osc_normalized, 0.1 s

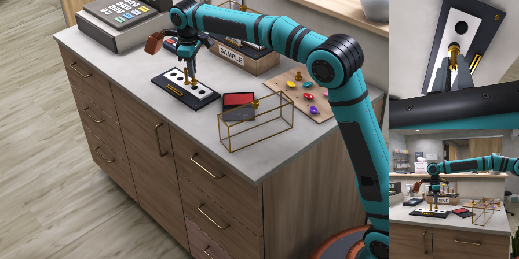R 696 472 949, 0 0 -100, -87 50 0, 12. Base. Camera -875 661 1971, 77 -8 -63, -19 -98 -10

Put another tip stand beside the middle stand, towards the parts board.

[-0.001, 0.000, -0.037, 0.000, 0.000, 0.000, 0.99, 0.000, 0.000, 0.000]
